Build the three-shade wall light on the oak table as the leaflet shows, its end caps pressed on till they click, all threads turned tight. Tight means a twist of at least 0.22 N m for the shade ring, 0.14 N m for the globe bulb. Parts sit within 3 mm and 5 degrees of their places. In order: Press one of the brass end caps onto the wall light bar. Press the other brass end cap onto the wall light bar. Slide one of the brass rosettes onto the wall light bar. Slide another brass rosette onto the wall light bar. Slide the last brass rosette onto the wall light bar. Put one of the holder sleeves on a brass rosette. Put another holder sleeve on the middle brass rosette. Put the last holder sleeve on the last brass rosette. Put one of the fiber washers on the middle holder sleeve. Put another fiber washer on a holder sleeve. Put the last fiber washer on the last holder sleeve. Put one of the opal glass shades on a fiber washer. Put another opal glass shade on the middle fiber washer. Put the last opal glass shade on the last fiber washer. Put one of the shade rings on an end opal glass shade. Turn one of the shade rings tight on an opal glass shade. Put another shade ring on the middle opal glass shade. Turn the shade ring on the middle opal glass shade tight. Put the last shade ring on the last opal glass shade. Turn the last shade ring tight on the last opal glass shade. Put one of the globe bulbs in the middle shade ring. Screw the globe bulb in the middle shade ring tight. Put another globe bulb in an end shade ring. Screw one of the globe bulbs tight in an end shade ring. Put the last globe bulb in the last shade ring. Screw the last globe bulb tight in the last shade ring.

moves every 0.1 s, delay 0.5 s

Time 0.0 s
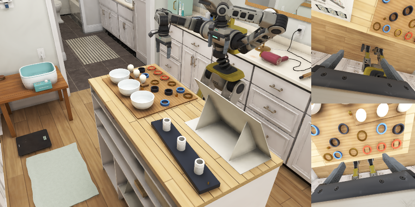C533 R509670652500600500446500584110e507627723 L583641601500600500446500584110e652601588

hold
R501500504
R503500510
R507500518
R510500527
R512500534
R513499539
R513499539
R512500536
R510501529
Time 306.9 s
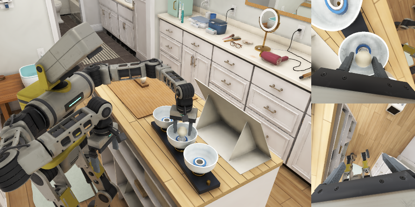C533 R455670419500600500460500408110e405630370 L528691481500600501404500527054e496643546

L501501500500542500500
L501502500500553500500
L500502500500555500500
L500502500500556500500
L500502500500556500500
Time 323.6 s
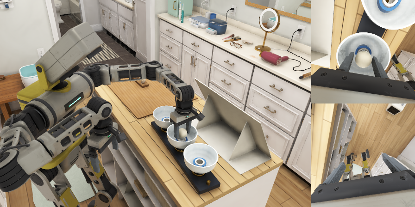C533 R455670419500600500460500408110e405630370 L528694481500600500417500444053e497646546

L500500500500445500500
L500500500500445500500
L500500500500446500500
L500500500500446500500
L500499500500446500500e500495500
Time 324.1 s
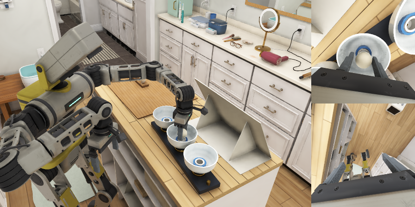C533 R455670419500600500460500408110e405630370 L528694481499600500470500405053e497646546

L500500500500446500500
L500500500500445499500
L500500500500445500500
L500499500500446500500
L500500500500449500479
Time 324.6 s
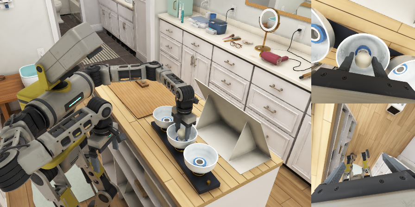C533 R455670419500600500460500408110e405630370 L528694481500600500566500425053e497646546

L500500500500467500500
L500500500
L501500500500515499500
L501500500500537499500
L501500500500547500500
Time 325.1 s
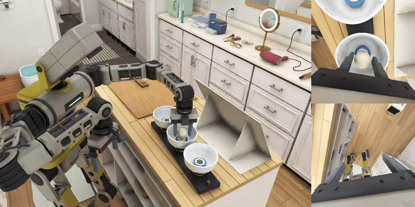C533 R455670419500600500460500408110e405630370 L528694481500600500599500516053e497645546

L501500500500548500500
L501500500500548500500
L500500500500548500500
L500500500499548500500
L500500500499548500500
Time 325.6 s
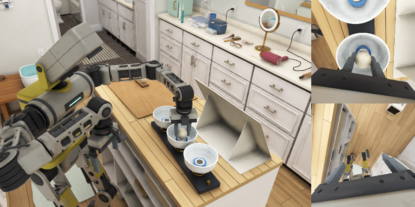C533 R455670419500600500460500408110e405630370 L528694481500600500600500501042e497645546

L500500500500548500500
L500500500500548500500
L500500501500549500500
L500500501500546500500
L498500501500531500500
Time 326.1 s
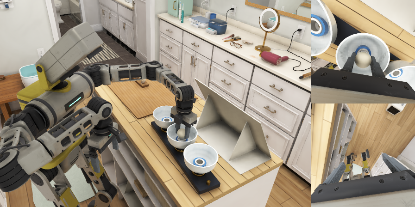C533 R455670419500600500460500408110e405630370 L528694481500600500562500422042e497646546

hold
hold
hold
L499500501500503501510
hold
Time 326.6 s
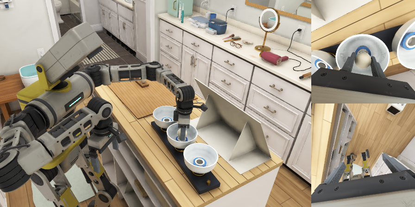C533 R455670419500600500460500408110e405630370 L528694481500600500485500401044e497646546

L499500501500502500500
hold
hold
hold
L500489500
L500477501
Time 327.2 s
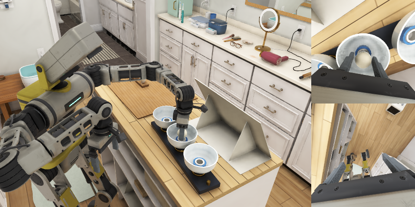C533 R455670419500600500460500408110e405630370 L528694481499600499480499402053e497647546

L497470507500497500500e498484506
L494471517500493500511e497485515
L490481533500488500500e494492531
L486493545500484500500e490500544
L483500552500482501500e485504551
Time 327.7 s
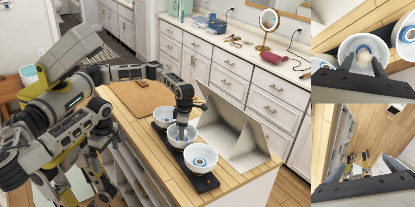C533 R455670419500600500460500408110e405630370 L528691481500600500479499402053e497646546

L482502553500481501500e481504550
L482503553500481501500e477504548
L483504553501481500500
L483504553501481500500
L482504553500481501500
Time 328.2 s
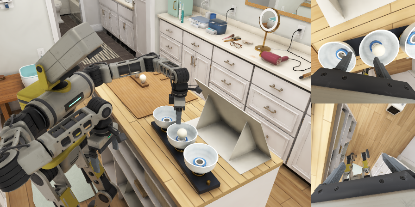C533 R455670419500600500460500408110e405630370 L523681497500600499499499400064e494641559

L482505553500480501500
L483505553500481501500
L483504553500481500500
L483504553501481500500
L483504553501481501500
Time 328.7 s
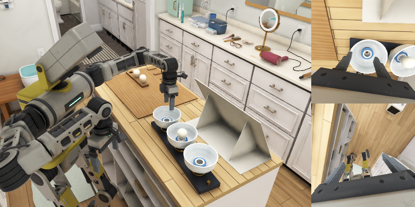C533 R455670419500600500460500408110e405630370 L514683526500600500534499406064e480644585

L483505552500481501500
L483505552500481500500
L483504553501481500500e456508511
L483504553501481500500e459505508
L483505552500481500500e459496506
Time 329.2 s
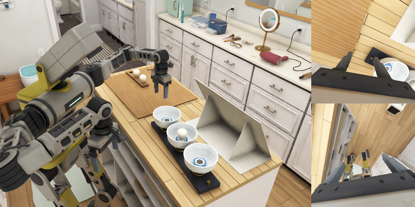C533 R455670419500600500460500408110e405630370 L504685555500600500566499425064e457648604

L482505553500481500500e461490503
L483504553500481500500e466493501
L483504552501481500500e471490498
L483505552501481501500e476488498
L483504553500482500500
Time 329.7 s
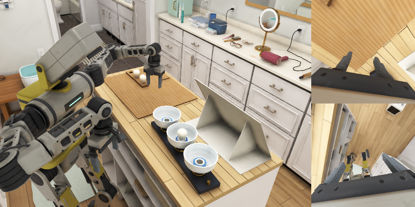C533 R455670419500600500460500408110e405630370 L495688584500600499588499453064e433651612

L483504553500482500500
L484504550501482500500
L486504545501483500500
L489503534501487500500
L492502523500492500500e499504500
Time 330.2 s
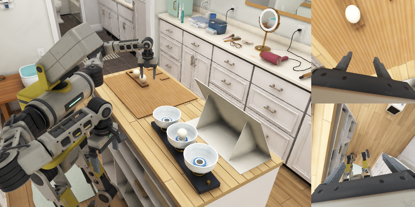C533 R455670419500600500460500408110e405630370 L485690613500600499599500487064e415646612

L496501511500496500500e500503500
Le500501500
hold
hold
hold
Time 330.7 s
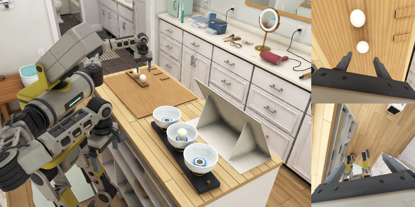C533 R455670419500600500460500408110e405630370 L478692636500600500599500516064e410644612

hold
L499509501
L498519501
L499524501
L500525500
L500523500
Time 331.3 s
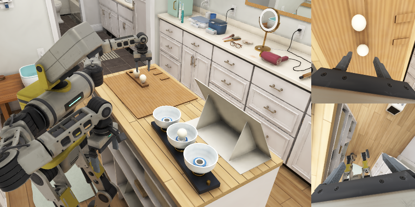C533 R455670419500600500460500408110e405630370 L477692638500600499598500518064e410645612

L500520500
L500512500
hold
hold
L500499500500500500468
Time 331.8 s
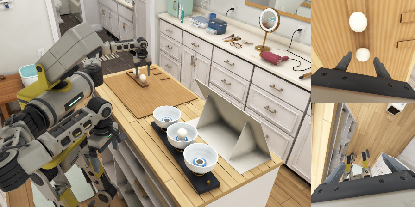C533 R455670419500600500460500408110e405630370 L477702638500600499598500518064e410647612

hold
hold
hold
hold
hold
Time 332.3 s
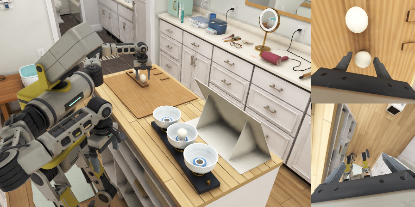C533 R455670419500600500460500408110e405630370 L477707638500600500598500518064e410647612

L500489500e500501500
L500477498e500498500
L502469491500497500500e500496500
L505467482500494500500
L510475468500489500500
L514484455500484500500
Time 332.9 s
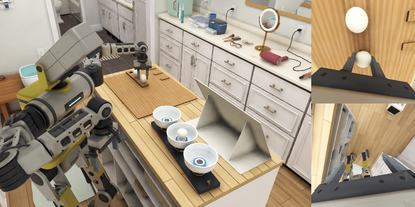C533 R455670419500600500460500408110e405630370 L477707638500600499598500518042e410647612

L516488449500482500500
L515489448500482500500e512501502
L515490448499482500500
L516490448499482500500
L516490448499482500500
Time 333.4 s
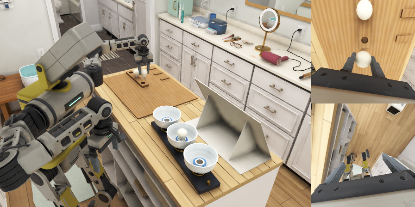C533 R455670419500600500460500408110e405630370 L480692627500600500595500531042e409645612

L516489448500481500500
L516489448500481500500
L515490448499482500500
L515490448499482500500e544506494
L515489448500481500500e549508490
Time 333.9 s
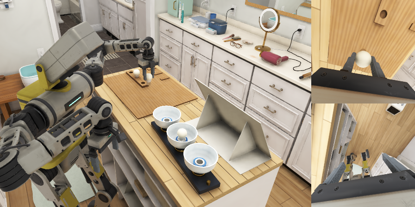C533 R455670419500600500460500408110e405630370 L488686599500600500580499560042e417644613

L516489448500481500500
L516490448499482500500
L516490449499482500500
L516490448500481500500
L516493448500481500500
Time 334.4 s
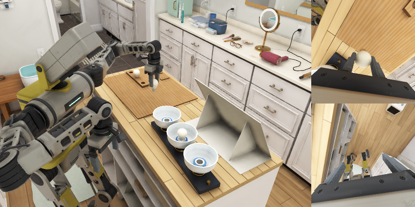C533 R455670419500600500460500408110e405630370 L497680571500600500555499584042e437645611

Re500500500 L515497447500482500500e541498464
L515500448500482500500e534490465
L514502452500483499500e527484467
L511514464499487499500e516490479
L507524478499492499500e508501489
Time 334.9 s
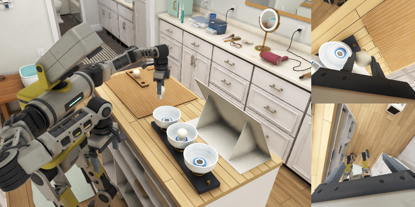C533 R455670420500600500460500408110e405630370 L505675542500600500523500597042e466649599

L503526491499496500500e503506496
L501521498
L500511500
hold
hold
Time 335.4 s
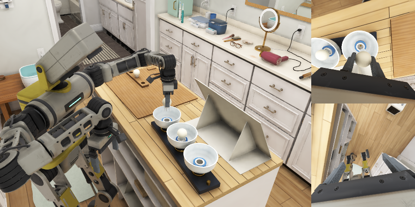C533 R455670419500600500460500408110e405630370 L512678518500600501494499600042e483645581

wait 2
L500504500
L499509500
L499511500
L500511500
L500510500
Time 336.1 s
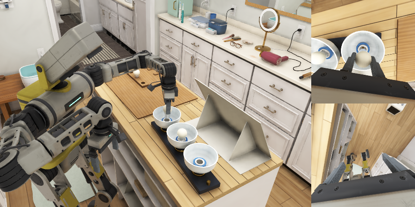C533 R455670419500600500460500408110e405630370 L513685517500600500492500600042e484647581

L500508500
L500504500
hold
hold
L501502501500521500500
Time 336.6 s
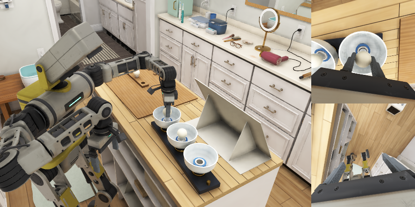C533 R455670419500600500460500408110e405630370 L512690517500600500492500600042e483648581

L501502501500542500500
L501502501500551500500
L501503501500552500500
L501503500500551500500e500500501
L501503500500551500500
